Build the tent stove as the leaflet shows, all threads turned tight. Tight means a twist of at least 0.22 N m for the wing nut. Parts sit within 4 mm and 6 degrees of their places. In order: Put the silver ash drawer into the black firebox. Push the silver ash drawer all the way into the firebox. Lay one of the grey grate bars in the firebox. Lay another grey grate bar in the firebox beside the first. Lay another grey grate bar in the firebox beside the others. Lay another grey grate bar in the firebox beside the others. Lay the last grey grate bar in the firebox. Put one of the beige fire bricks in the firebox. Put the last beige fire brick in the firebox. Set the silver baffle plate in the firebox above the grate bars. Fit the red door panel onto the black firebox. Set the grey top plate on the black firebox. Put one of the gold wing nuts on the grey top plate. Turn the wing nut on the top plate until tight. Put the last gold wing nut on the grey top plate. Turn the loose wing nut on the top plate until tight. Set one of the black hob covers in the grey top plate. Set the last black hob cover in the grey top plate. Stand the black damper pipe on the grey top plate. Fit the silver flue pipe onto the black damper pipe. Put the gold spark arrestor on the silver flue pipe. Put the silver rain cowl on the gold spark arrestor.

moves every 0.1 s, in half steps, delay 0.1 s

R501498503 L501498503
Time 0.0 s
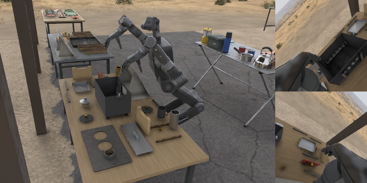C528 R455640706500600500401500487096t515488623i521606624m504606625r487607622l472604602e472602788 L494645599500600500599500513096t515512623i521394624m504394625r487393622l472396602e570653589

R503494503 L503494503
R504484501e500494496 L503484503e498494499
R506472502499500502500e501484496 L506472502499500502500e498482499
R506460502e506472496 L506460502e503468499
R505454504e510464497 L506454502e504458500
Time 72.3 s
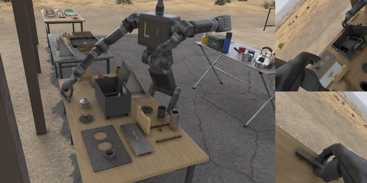C528 R371722645500600500407500463015t515531625i523561626m506560625r490540566l479539559e431639715 L537615560500600500599500512096t515512623i521394624m504394625r487393622l472396602e626565601

Rt500505500i500495500m500502500
Rt501505498i500498499m500497499
Rt502514495i499493497m500491497r500500498l500500498
Rt503523491i498489495m499488495r500500497
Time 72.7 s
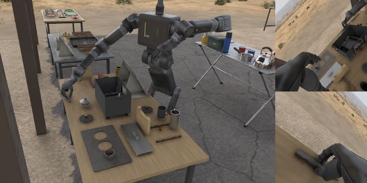C528 R371722645500600500407500463011t515533625i524558626m506559625r490540566l479539559e431639715 L537615560500600500599500512096t515512623i521394624m504394625r487393622l472396602e626565601

Rt503526490i498488495m499489495r500500497l501500497
Rm499489495r500500497
R499500504r500500497l501501498
R497496503r500500497l500500498
R497492503r500500497l500500498
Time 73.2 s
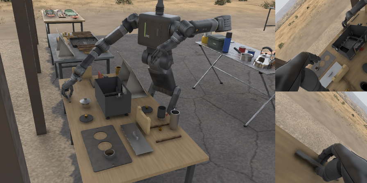C528 R371722645500600500407500463009t515534624i524557625m506557625r490540562l479540556e431639715 L537615560500600500599500512096t515512623i521394624m504394625r487393622l472396602e626565601

R499484502e488488508
R500470500r500501497l500501498e485484518
R501458503
R501454503
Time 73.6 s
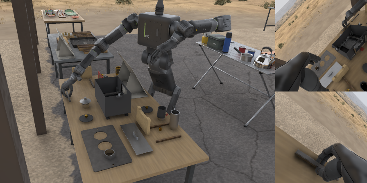C528 R371720645500600500407500463009t515534624i524557625m506558625r491540559l479540553e429638717 L536615559500600500599500512096t515512623i521394624m504394625r487393622l472396602e626565601

R501456503r499501499l500501499
R500470500
hold
Rr500501499l500501499
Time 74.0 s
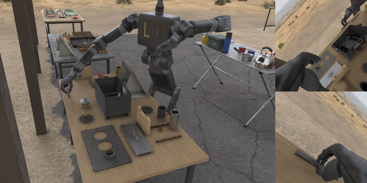C528 R371713645499600500407499463009t515534624i524557625m506558625r490542557l478541552e426635721 L536615560500600500599500512096t515512623i521394624m504394625r487393622l472396602e626565601

R500496500500498500500
hold
R501496503
R514484497500494500500
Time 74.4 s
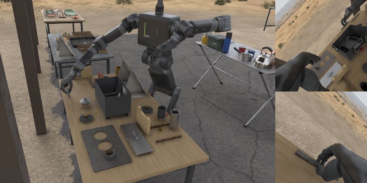C528 R371713644500600500407500462009t515534624i524557625m506558625r490542556l478542551e426635721 L536615560500600500599500512096t515512623i521394624m504394625r487393622l472396602e626565601

R534458483500482500500
R555434470500472500500
R568420464500466500500
R571420465500464500500
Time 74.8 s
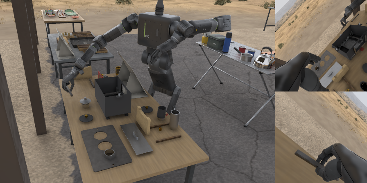C528 R376706642499600500412499453009t515534624i524557625m506558625r490542556l478542551e425633724 L536615560500600500599500512096t515512623i521394624m504394625r487393622l472396602e626565601

R574416464500464500500e481468521
R575416467501464498500e482466512
R575418467501464498500e484468507
R578420470501464498500e487472506
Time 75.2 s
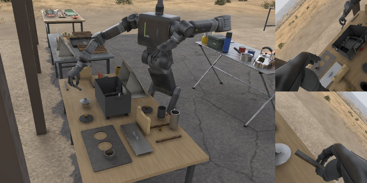C528 R391691635499600500425499434009t515534624i524557625m506558625r490542556l478542551e421628729 L536615560500600500599500512096t515512623i521394624m504394625r487393622l472396602e626565601

R582424472498464499500e487474499
R585428475498464499500
R591432475500462500500
R597444477501460498500
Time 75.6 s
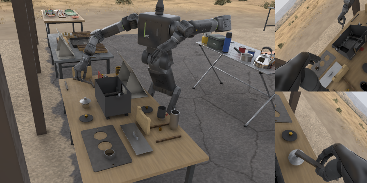C528 R406677629499600499443499418009t515534624i524557625m506558625r490542556l478542551e419623729 L536615560500600500599500512096t515512623i521394624m504394625r487393622l472396602e626565601

R602454480501460498500
R605470485501462498500
R611480485500462500500
R612494488500462500500
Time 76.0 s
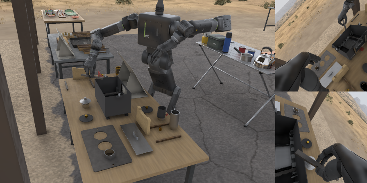C528 R426668625500600500467500406009t515534624i524557625m506558625r490542556l478542551e418621726 L536615560500600500599500512096t515512623i521394624m504394625r487393622l472396602e626565601

R614504488500462500500e507510471
R606514492501466498500e510512469
R595516492499470497500
R571514495499478497500
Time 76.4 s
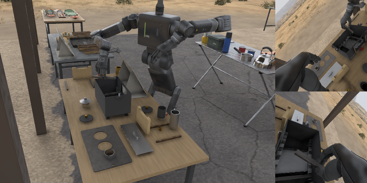C528 R447669623499600500491500400009t515534624i524557625m506558625r490542556l478542551e420623721 L537615559500600500599500512096t515512623i521394624m504394625r487393622l472396602e626565601

R537506499498488499500
R509500504500496500500t504525489i497488495r500501500
hold
hold
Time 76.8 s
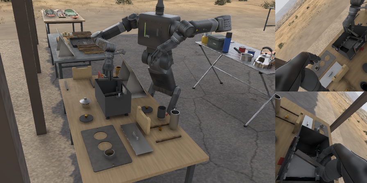C528 R456671622500600500501500400008t515534624i524557625m506558625r490543556l478542551e422626718 L537615559500600500599500512096t515512623i521394624m504394625r487393622l472396602e626565601

hold
hold
R497510501
R496526500498496499500
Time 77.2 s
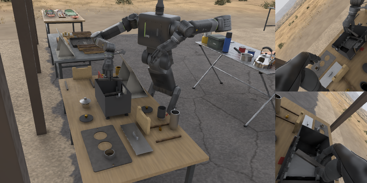C528 R456671622500600500501500400008t515534624i524557625m506558625r490543556l478542551e422625718 L536615559500600500599500512096t515512623i521394624m504394625r487393622l472396602e626565601

R497546503500492500500
R497554503500488500500
R499560502500478500500
R499558502498466499500
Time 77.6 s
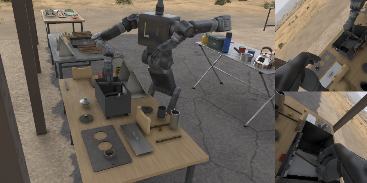C528 R455681622500600500507500400008t515534624i524557625m506558625r490543556l478542551e423628719 L537615559500600500599500512096t515512623i521394624m504394625r487393622l472396602e626565601

R501560503498460499500
R501558503498462499500
R501558503500472500500
R499556502499482502500e509510488
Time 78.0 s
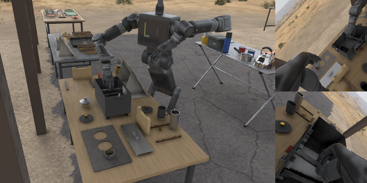C528 R456693622500600500532500405008t515534624i524557625m506558625r490543556l478542551e424630718 L536615559500600500599500512096t515512623i521394624m504394625r487393622l472396602e626565601

R499548502e508512490
R499536502
R501526503
R499520504
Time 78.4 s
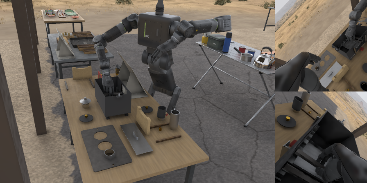C528 R456702621500600500537500407008t515534624i524557625m506558625r490543556l478542551e426632716 L537615559500600500599500512096t515512623i521394624m504394625r487393622l472396602e626565601

R500512504
hold
hold
hold
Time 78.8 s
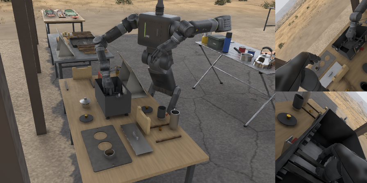C528 R456705622500600500537500407008t515534624i524557625m506558625r490543556l478542551e427634716 L536615559500600500599500512096t515512623i521394624m504394625r487393622l472396602e626565601

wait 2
R499494502
Rt503524491i497487495m499488494
hold
R499496502
hold
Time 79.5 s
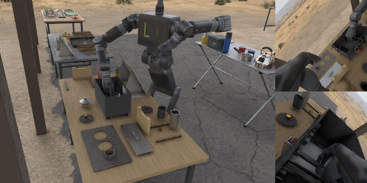C528 R456705622500600500537500407008t515534624i524557625m506558625r490543556l478542551e426634716 L537615559500600500599500512096t515512623i521394624m504394625r487393622l472396602e626565601

hold
R499498502t502513496i499493498m500494497
Rt500500499i500500501m500499500
Rt500499500i500501500m500501500
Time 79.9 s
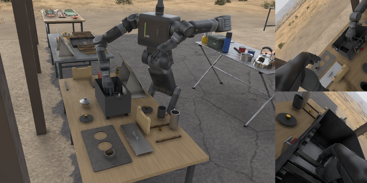C528 R456705621500600500537500407009t515533624i524558625m506558625r490543556l478542551e426634716 L537615559500600500599500512096t515512623i521394624m504394625r487393622l472396602e626565601

Rt500499500i500501499m500502500
Rt500499500i500502499m500502500
Rt500499500i500503500m500503500
Rt500496500i500505500m500505500r500498503l500498503
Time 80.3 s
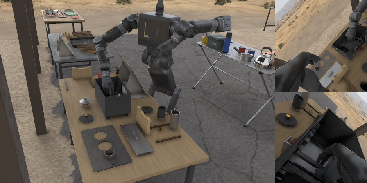C528 R456705621500600500537500407014t515531624i524560625m506560625r490543556l478542551e426634716 L537615559500600500599500512096t515512623i521394624m504394625r487393622l472396602e626565601

Rt500497500i500505500r500497504l500499503
Rm500503500r500498506l501498506
Rr500500504l500499503
R500492504r500500502l500500503
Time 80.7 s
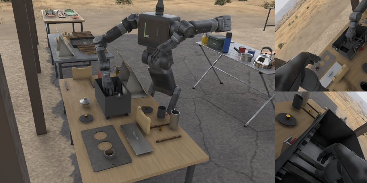C528 R456704621500600500537500407022t515528624i524565625m506565625r490540562l478540556e426633716 L537615559500600500599500512096t515512623i521394624m504394625r487393622l472396602e626565601

R500482504t500501500r500500502l500500502
R501464503
R499448502r500500502
R501432498r500500502l501500501
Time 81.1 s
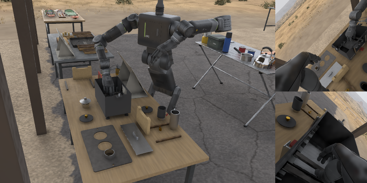C528 R456700622500600500537500407022t515528624i524565625m506565625r490540564l478540558e426632716 L537615559500600500599500512096t515512623i521394624m504394625r487393622l472396602e626565601

R501416496501500498500
R505406493
R503402493l500499501e481456493
R505408493e483458489
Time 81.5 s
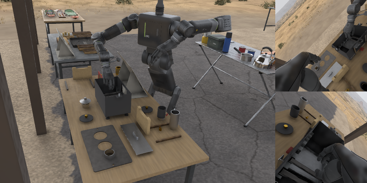C528 R456685620500600500537500407022t515529624i524565625m506565625r490540566l479540559e423627716 L537615559500600500599500512096t515512623i521394624m504394625r487393622l472396602e626565601

R502420494
R503446497
R500470500
R501490503
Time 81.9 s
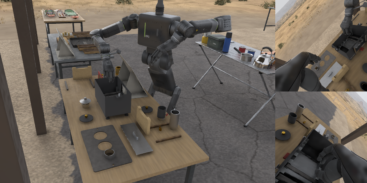C528 R457671619500600500537500407022t515529624i524565625m506565625r490540566l479539560e420620714 L537615559500600500599500512096t515512623i521394624m504394625r487393622l472396602e626565601

hold
hold
R480496529498486499500t500497500i500503500m500503500
R460492558498474499500
R445490582500464500500
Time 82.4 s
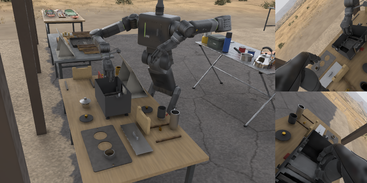C528 R456670620500600500539500408023t515528624i524566625m506566625r490540566l479539560e419619715 L537615559500600500599500512096t515512623i521394624m504394625r487393622l472396602e626565601

R444490590500460500500
R443492592500458500500
R443496592500460500500
R444500590500460500500
